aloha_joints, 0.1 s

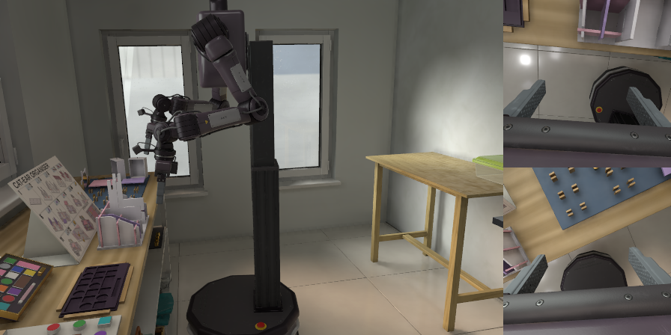R joints 3 24 -53 116 25 -92 42, 375 -66 982, 28 -5 -96, -18 -98 0, 110. L joints -30 -8 43 116 -62 -68 31, 245 370 903, 17 3 -99, 17 -99 0, 110. Torso joints 920. Base. Camera -54 1528 1251, 0 -97 -22, -100 1 -3
[-0.530, -0.148, 0.747, 2.027, -1.075, -1.184, 0.537, 1.00, 0.047, 0.414, -0.925, 2.033, 0.434, -1.607, 0.724, 1.00, 0.920, 0.000, 0.000, 0.000]

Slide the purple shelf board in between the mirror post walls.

[-0.530, -0.148, 0.747, 2.028, -1.075, -1.184, 0.537, 1.00, 0.028, 0.416, -0.902, 2.032, 0.432, -1.586, 0.704, 1.00, 0.920, 0.000, 0.000, 0.000]
